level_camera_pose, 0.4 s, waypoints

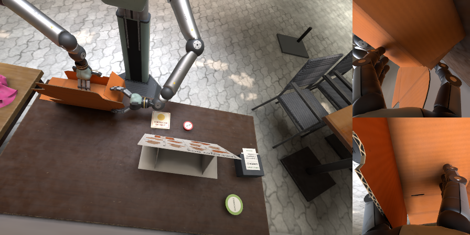R -389 871 645, -1 100 -6, -9 -6 -99, 126, tips 0 -76 145, 23 74 147, 0 74 147, -23 74 146. L -206 779 496, -100 5 4, 1 67 -74, 99, tips 0 57 147, 23 -63 148, 0 -59 148, -23 -59 148. Base. Camera 883, 14 87 47, 99 -16 0
R403718411499600494491494401126t500500500i500500500m500500500r500500500 L448695374400505504501567426099t500500500i500500500m500500500r500500500 B500500500

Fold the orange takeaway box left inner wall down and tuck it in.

R402720412499600500491500400117i500495501m500495502r500495503 L447696377402517497513556418059t500473499i500516501m500513500r500514500
